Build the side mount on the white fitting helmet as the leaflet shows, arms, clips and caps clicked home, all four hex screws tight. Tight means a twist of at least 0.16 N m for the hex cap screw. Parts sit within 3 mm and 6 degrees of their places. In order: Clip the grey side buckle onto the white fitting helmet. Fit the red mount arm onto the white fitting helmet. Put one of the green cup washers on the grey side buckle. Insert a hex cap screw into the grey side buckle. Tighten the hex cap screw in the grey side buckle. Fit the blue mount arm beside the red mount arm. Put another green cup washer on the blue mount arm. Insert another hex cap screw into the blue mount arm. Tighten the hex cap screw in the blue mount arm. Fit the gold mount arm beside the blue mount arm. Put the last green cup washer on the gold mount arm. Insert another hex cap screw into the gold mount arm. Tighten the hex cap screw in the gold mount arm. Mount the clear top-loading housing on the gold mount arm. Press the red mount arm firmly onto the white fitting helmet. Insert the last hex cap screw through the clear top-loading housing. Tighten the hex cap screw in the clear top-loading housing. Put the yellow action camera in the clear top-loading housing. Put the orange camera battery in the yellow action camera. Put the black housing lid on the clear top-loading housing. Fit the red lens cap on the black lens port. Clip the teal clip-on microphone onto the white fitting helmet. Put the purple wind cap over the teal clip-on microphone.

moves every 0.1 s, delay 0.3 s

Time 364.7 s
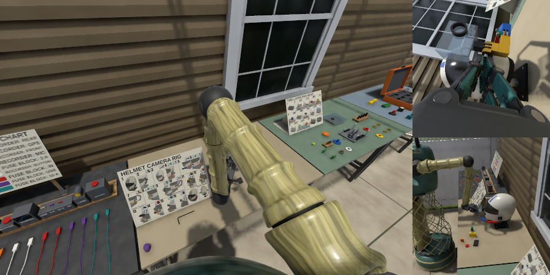C540 R542674411538486591493598517006e508562371 E485540

R498502497458501481500
R500501499456501480500
R501501500457501480500e498440480
R501501499460501482500
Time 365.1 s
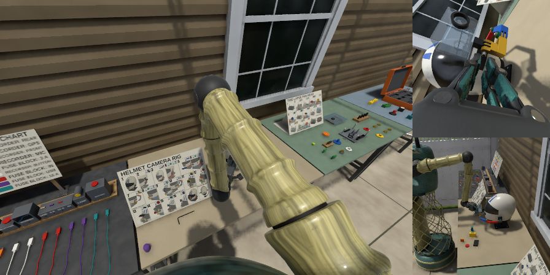C540 R541675410539511592508599485014e505553369 E485540

R501501498463501484500
R501500499469501486500e483476481
R501499500472501488500
R501500500478501491486e479494485
